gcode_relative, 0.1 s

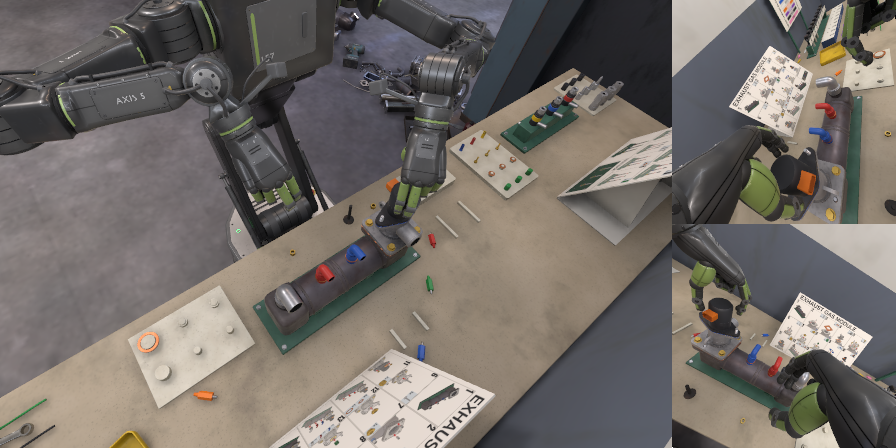R 400 -194 274, 0 17 -99, 100 0 0, 34, tips 15 22 124, 23 71 125, 6 71 125, -10 40 66, -21 39 59. L 521 7 253, 0 0 -100, -71 70 0, 64, tips 15 -6 124, 24 -85 125, 6 -85 125, -10 -41 58, -22 -40 54. Base. Camera 769 -378 821, -40 35 -85, 58 81 6

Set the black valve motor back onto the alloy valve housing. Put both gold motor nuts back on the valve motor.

T1 G91 G1 X0.0 Y0.0 Z0.0 A0.0 B0.0 C0.0 S34.3
T2 G91 G1 X0.0 Y-0.1 Z2.1 A0.0 B0.0 C0.0 S64.7
T2 M100 (ring) 0.1 -0.3 1.9
T2 M100 (little) 0.8 1.4 2.0
